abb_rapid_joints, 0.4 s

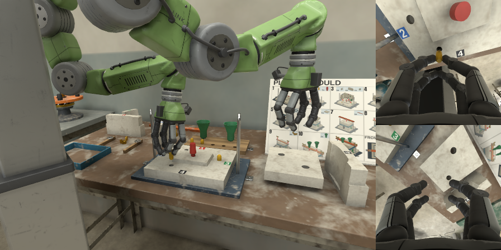R joints 6 -19 66 61 127 139 131, 474 -237 184, 0 0 -100, 98 -18 0, 43, tips 18 -30 147, 18 30 146, -18 29 147, -18 -29 147. L joints -43 -36 39 98 64 -140 -161, 215 17 97, -21 -3 -98, 18 -98 0, 9, tips 18 14 147, 18 -12 147, -18 -6 146, -18 6 146. Torso joints 833. Base. Camera -123 -538 371, 58 76 -29, 79 -61 -4
T_ROB_R: MoveAbsJ [5.8,-19.0,66.4,61.2,126.6,139.3,131.2], vmax, fine, tool0;
T_ROB_R: g_MoveTo 43.1;
T_ROB_R: Set_thumb [18.4,-29.5,146.7];
T_ROB_R: Set_index [18.4,29.5,146.5];
T_ROB_R: Set_middle [-18.4,29.1,146.6];
T_ROB_R: Set_ring [-18.4,-29.5,146.8];
T_ROB_L: MoveAbsJ [-42.8,-36.1,39.3,98.5,63.7,-139.6,-160.8], vmax, fine, tool0;
T_ROB_L: g_MoveTo 9.2;
T_ROB_L: Set_thumb [18.4,13.5,146.7];
T_ROB_L: Set_index [18.4,-11.7,147.0];
T_ROB_L: Set_middle [-18.4,-6.1,145.7];
T_ROB_L: Set_ring [-18.4,6.1,145.7];
Set_torso [832.6];
Set_base [0.0,0.0,0.0];

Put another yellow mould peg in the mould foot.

T_ROB_R: g_MoveTo 42.8;
T_ROB_R: Set_thumb [18.4,-29.6,146.7];
T_ROB_R: Set_index [18.4,29.6,146.4];
T_ROB_R: Set_middle [-18.4,29.2,146.6];
T_ROB_R: Set_ring [-18.4,-29.3,146.7];
T_ROB_L: MoveAbsJ [-44.3,-33.9,36.6,97.5,62.6,-139.8,-168.9], vmax, fine, tool0;
T_ROB_L: g_MoveTo 0.0;
T_ROB_L: Set_thumb [18.4,9.5,145.7];
T_ROB_L: Set_index [18.4,-5.7,145.0];
T_ROB_L: Set_middle [-18.4,-3.1,144.6];
T_ROB_L: Set_ring [-18.4,3.1,144.6];
Set_base [0.1,0.0,0.0];
